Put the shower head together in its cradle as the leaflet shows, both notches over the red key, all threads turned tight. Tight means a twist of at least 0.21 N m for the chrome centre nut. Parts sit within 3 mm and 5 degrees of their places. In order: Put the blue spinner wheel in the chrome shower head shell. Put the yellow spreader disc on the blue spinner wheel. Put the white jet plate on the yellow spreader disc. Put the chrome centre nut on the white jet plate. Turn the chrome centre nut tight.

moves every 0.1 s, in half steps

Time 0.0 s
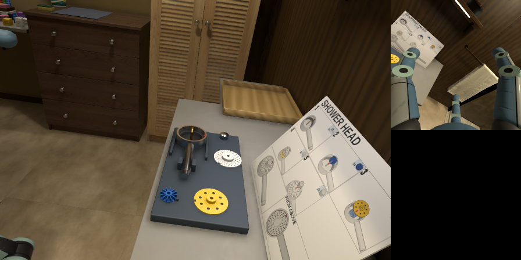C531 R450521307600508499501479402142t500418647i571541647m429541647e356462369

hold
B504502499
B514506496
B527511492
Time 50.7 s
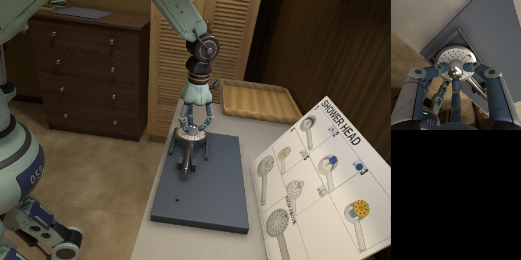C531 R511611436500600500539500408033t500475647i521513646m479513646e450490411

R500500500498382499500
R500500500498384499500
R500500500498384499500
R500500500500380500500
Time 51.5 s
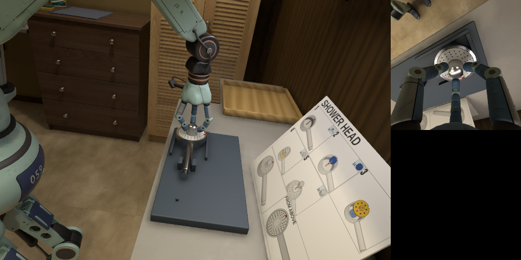C531 R511611436500600500582500557034t500475647i522513646m478512646e450490411

R500500500498382499500
R500498500498384499500
R500498500498382499500
R500500500498382499500
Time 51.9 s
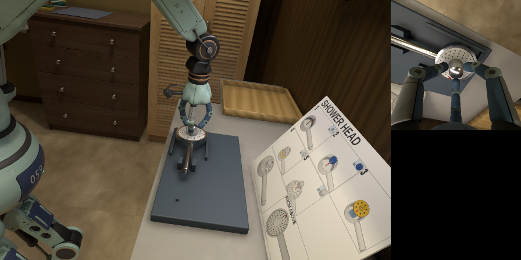C531 R511610436500600500507500600034t500475647i522513646m478512646e450490411

R500500500498384499500
R500500500498382499500
R500500500498384499500
R500500500498382499500
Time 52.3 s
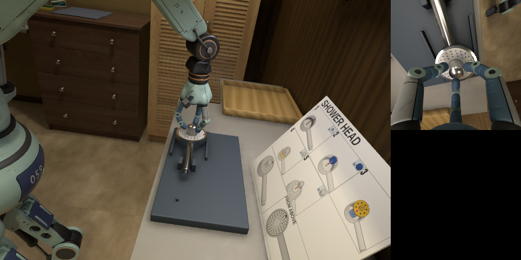C531 R511610436500600500428500569034t500475647i522513646m478512646e450490411

R500500500498382499500
R500500500498380499500
R500500500498388499500
R500500500500430500500
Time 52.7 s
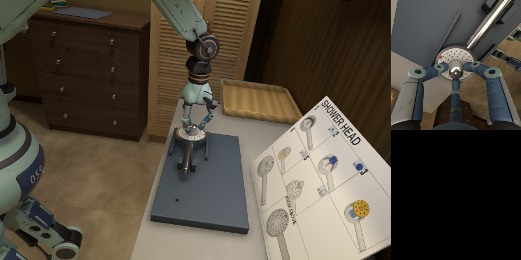C531 R511610436500600500400500490034t500475647i522513646m478512646e450490412

hold
R500500500500496500500
hold
hold
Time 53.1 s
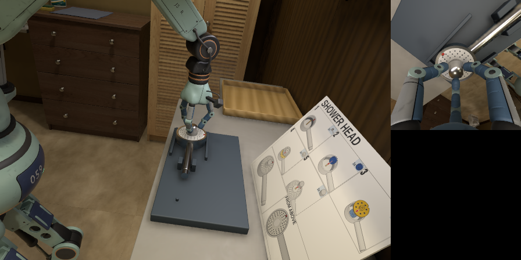C531 R511610436500600500402500479034t500475647i522513646m478512646e450490412

Rt500505500i496498500m504498500
R500502500500502500500
R500502500500510500500t500505500i496498500m504498500
R500502500500522500500i496497500m501499500
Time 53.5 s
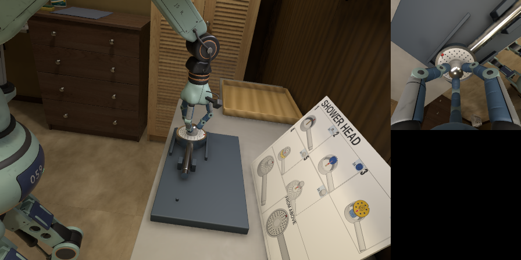C531 R511611436500600500401500484027t500479647i519511647m481511647e450490412

R500502500500538500500t500504498i495497498m505497498
R500502500500556500500t500509496i489494494m512493494
R500500500502582501500t500513494i484492491m517490491
R500500500502602501500
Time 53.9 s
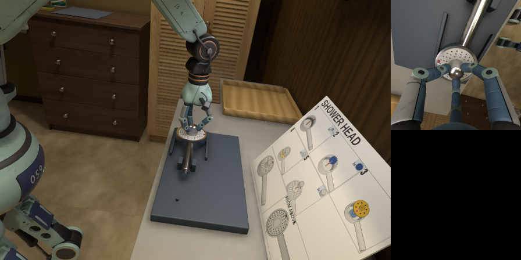C531 R511611436500600500406500534024t500481646i518509646m483511646e450490412

R500498500502614501500i484493492m514490492
R500498500500614500500
R500498500500616500500
R500500500502616501500
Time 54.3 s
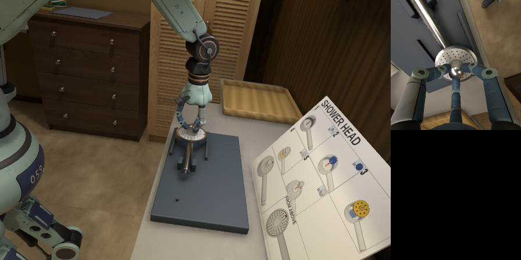C531 R511611436500600500464500593024t500481646i518509646m483510646e450490412

R500500500502614501500
R500500500502614501500
R500498500502616501500
R500498500502614501500
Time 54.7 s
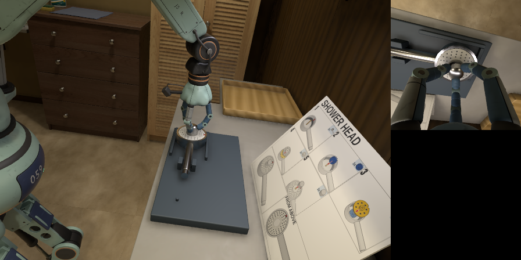C531 R511611436500600500547500588024t500481646i518509646m483510646e450490412

R500500500502616501500
R500500500502616501500i484494492
R500500500502614501500
R500498500502614501500
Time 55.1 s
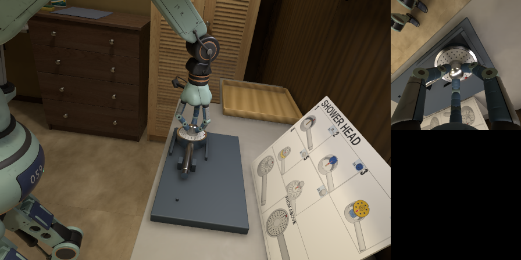C531 R511611436500600500598500522023t500481646i518510646m483510646e451490412

R500498500502614501500
R500500500502616501500
R500500500502614501500
R500500500502614501500
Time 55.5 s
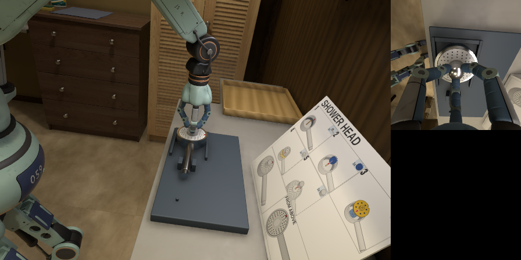C531 R511611436500600500580500440023t500481646i518510646m483510646e451490412

R500500500500614500500
R498500499500614500500
R498500499502614501500
R500500500502614501500i483494492m513491493
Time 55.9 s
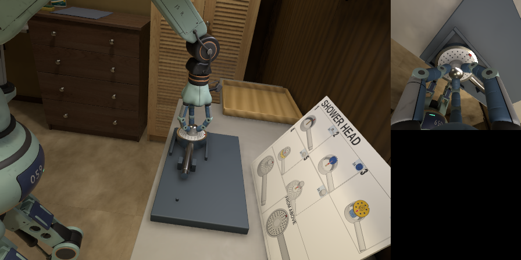C531 R511611436500600500506500400023t500481646i518510646m483510645e451490412

R500500500500616500500
R498500499500614500500
R498500499503614499500
R500500500502608501500
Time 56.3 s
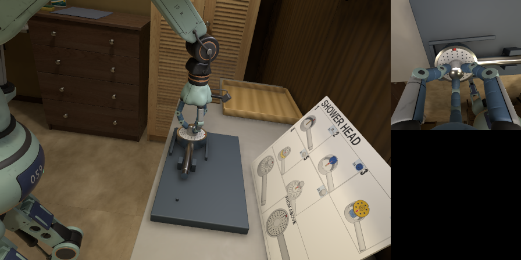C531 R511611436500600500429500429023t500481646i517510646m482510646e450490412

R500500500500566500500
R500502500500524500500
Rt500509496i486496494m511493495
R498500499t500507497i488497495m509494496
Rt500506497i490497496m507495497
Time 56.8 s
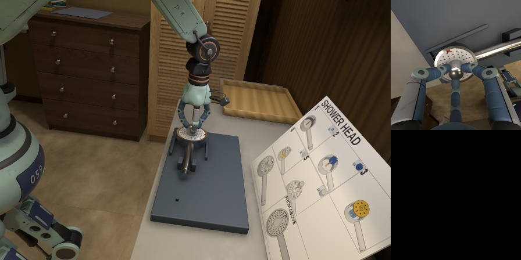C531 R511611436500600500417500445024t500480646i517510646m482510646e451490412

Rt500502499i497499499m503498499
R500498500500498500500t500499500i501500500m499501500
R500498500498484499500t500498500i503502500m498502500
R500498500498466499500t500498500m498502500
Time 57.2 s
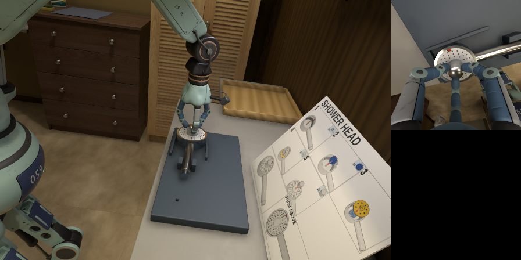C531 R511611436500600500422500438029t500478646i520511646m480511646e450490412

R499498502500432500500
R500500500500398500500m499500500
R500500500498384499500
R500500500498384499500t500499500
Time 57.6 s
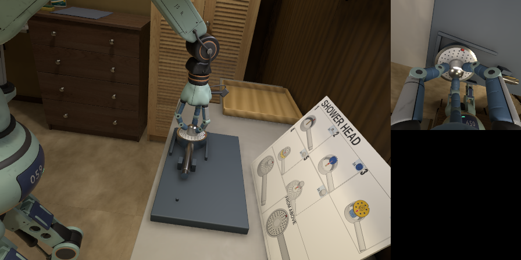C531 R511611436500600500484500401031t500477646i521512646m479511646e450490412

R500500500498380499500
R500500500500382500500i501500500
R500498500500384500500m500501500
R500500500498382499500t500499500
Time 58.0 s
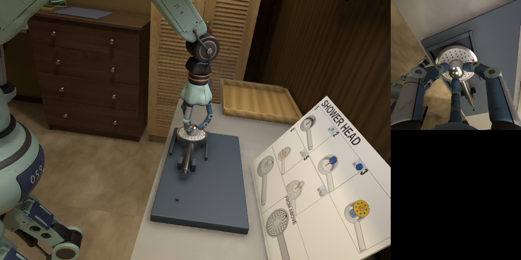C531 R511611436500600500566500425032t500476646i521512646m479512646e450490412

R500500500498380499500i501501500m499501500
R500500500498382499500
R500500500500382500500
R500500500500382500500
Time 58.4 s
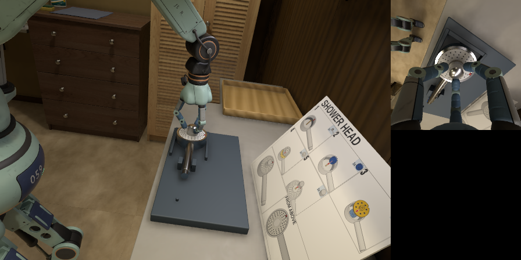C531 R511611436500600500600500505034t500475646i522513646m479512646e450490412

R500500500498382499500
R500500500498384499500
R500500500498382499500
R500500500498382499500
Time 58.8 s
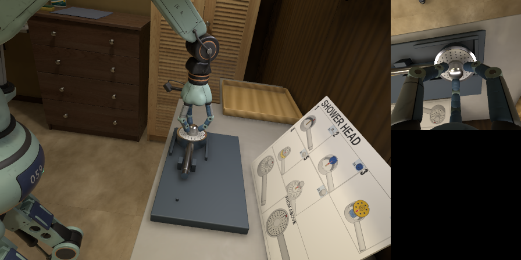C531 R511611436500600500560500580034t500475646i522513646m478512646e450490411

R500500500498382499500
R500500500498382499500
R500500500498384499500
R500498500498382499500
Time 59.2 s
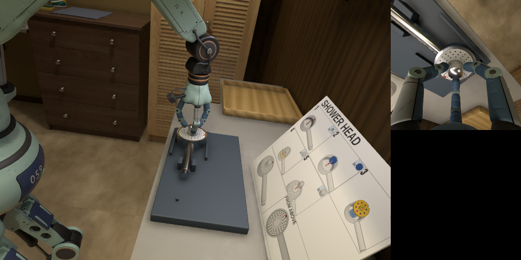C531 R511611436500600500475500597034t500475646i522513646m478512646e450490412

R500498500498382499500
R500500500498382499500
R500500500498382499500
R500500500498384499500
